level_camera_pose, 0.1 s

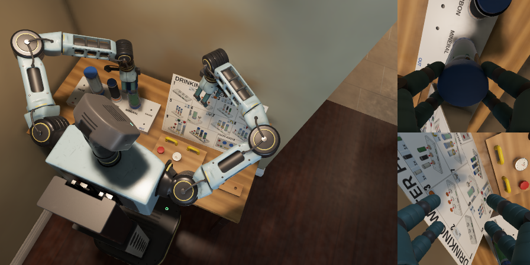R 114 1011 620, 0 100 1, -70 0 -71, 51, tips 19 -34 131, 19 33 131, -19 34 131, -19 -33 131. L -207 1118 724, 0 100 0, 1 0 100, 39, tips 19 26 130, 19 -29 131, -19 -28 131, -19 27 131. Base. Camera 1322, 7 91 42, 100 -8 0
R529753405500600501430500429051t500500500i500500500m500500500r500500500 L448779431500600500501500600039t500500500i500500500m500500500r500500500 B500500500

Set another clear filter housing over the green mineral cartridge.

R529753405500600501430500429052i500501500m500499500 L448780431500600500501500600024t499481494i501533487m501533487r501469488
